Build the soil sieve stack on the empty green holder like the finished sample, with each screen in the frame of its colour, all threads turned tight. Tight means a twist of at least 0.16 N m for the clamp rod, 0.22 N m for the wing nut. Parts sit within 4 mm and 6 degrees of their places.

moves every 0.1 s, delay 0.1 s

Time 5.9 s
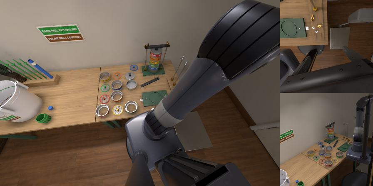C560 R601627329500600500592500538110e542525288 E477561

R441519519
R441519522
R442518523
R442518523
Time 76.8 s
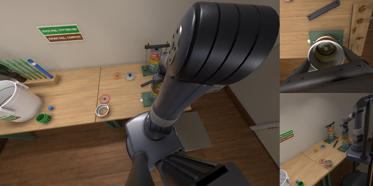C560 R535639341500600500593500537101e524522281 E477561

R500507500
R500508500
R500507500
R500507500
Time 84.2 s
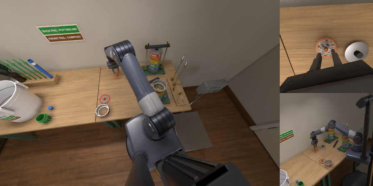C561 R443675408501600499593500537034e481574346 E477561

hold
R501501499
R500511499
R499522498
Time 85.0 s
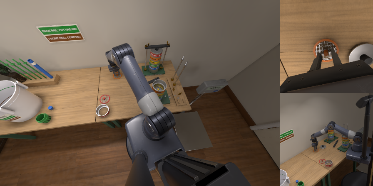C561 R443685407500600499593500537029e480579348 E477561

hold
hold
hold
R501497499
R505488496
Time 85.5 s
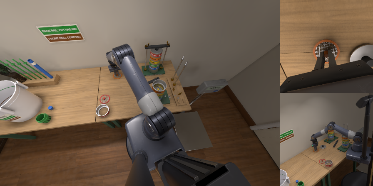C561 R443686407500600499593500537015e480580349 E477561

R510476492
R520464484
R528458476
R535455471
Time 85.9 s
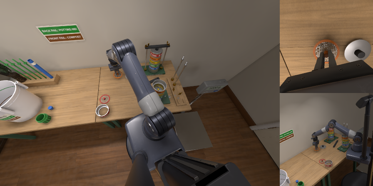C561 R447677404500600499593500537015e484570345 E477561

R539458469500501499500
R541460468
R543460467
R544463467
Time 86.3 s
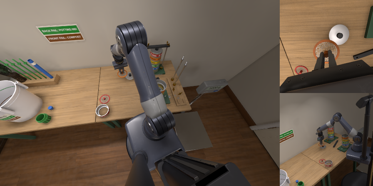C561 R463659390500600500593500537015e495547332 E477561

R546465467
R548467467
R550469467
R551473468
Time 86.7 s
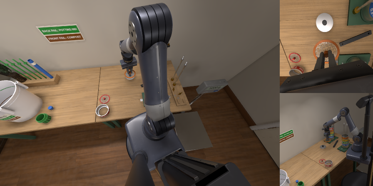C561 R483643376500600500593500537015e508532315 E477561

R552475468
R554477468
R554480468
R554484467
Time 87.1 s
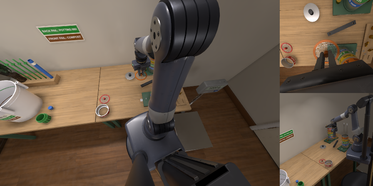C560 R505632362500600500593500536015e520524295 E477561

R553488466
R547494468
R538500473
R526506480
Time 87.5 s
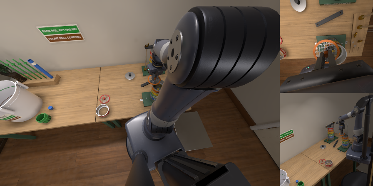C560 R527627348499600500593500536015e524522277 E477561

R514509488
R507506495
hold
hold
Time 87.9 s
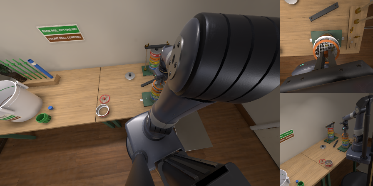C560 R534630341500600500593500536015e523522274 E477561

hold
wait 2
R499501501
hold
hold
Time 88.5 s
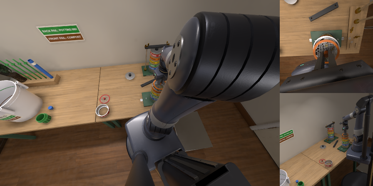C560 R534630342500600500593500536015e523522274 E477561

hold
R502502500
R503505500
R502506500
R500507500
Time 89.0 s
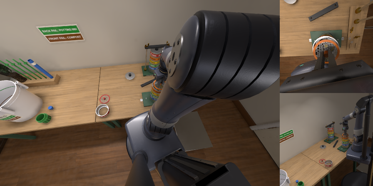C560 R535631342500600500593500536015e523522275 E477561

R500511500
R500516500
R501519500
R500521499
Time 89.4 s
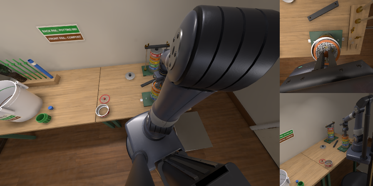C560 R535636342501600500593499536015e524522279 E477561

R500514500
R500509500
hold
hold
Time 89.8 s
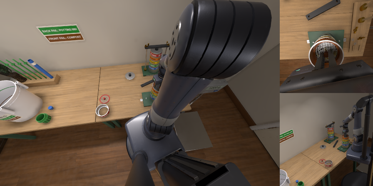C560 R535642342500600500593500536015e525522285 E477561

hold
R500500500500500500519
hold
hold
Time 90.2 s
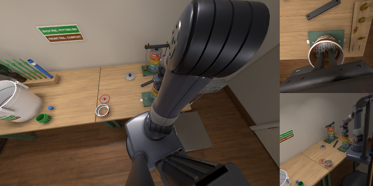C560 R535643342500600500593500536021e525522285 E477561

R501500500
hold
hold
R500493500
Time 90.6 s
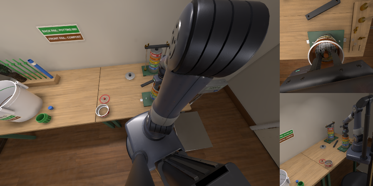C560 R535643342500600500593500536034e525522285 E477561

R501482500
R499474498
R494473495
R483479489
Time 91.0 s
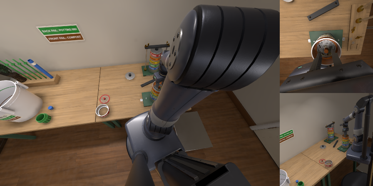C560 R535635341500600500593500536034e524522279 E477561

R468488482
R455497478499499500540
R446502476499499500540
R442507476500500501540
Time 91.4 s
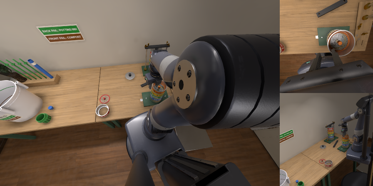C560 R519630333501600500593499537041e524523266 E477561

R442511477500500501540
R441514479500500501540
R440517481500500501540
R441520483499500501538
